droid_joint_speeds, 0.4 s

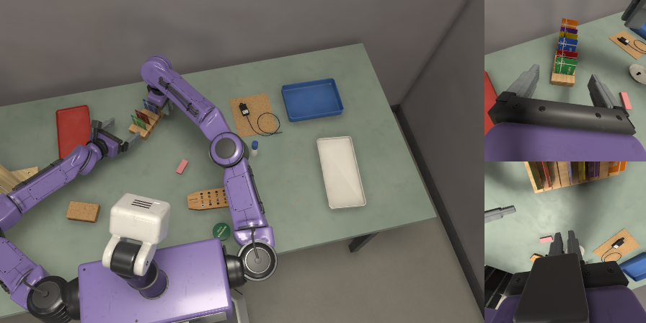R joints 101 3 73 38 -36 -108 17, 652 -77 181, 0 -1 -100, 77 -63 0, 13. L joints 80 48 82 100 37 23 36, 637 80 116, 67 -56 -48, -65 -76 -2, 94. Torso joints 706. Base. Camera -140 -144 1438, 40 -10 -91, -20 -98 2

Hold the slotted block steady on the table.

[-0.01, 0.02, -0.02, 0.05, -0.02, 0.05, 0.00, 0.86, -0.20, -0.07, 0.05, -0.14, -0.19, -0.08, 0.11, 0.00, 0.000, 0.000, 0.000, 0.000]
